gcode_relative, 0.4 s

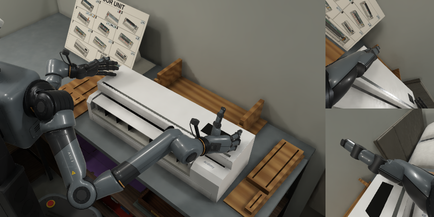R 328 -718 222, 92 12 -38, 10 -99 -9, 59, tips 124 25 44, 29 106 123, 6 95 127, -17 102 123. L 426 -185 247, -6 -99 -10, -95 3 31, 28, tips 58 -103 74, 33 -143 96, 6 -153 101, -21 -140 101. Base. Camera -554 -849 1165, 66 28 -69, 39 -92 0

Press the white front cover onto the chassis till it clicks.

T1 G91 G1 X-0.3 Y0.1 Z16.2 A0.0 B0.0 C0.0 S59.4
T2 G91 G1 X0.1 Y0.3 Z13.5 A0.0 B0.0 C0.0 S28.4
T2 M100 (ring) 0.0 -1.3 -2.4
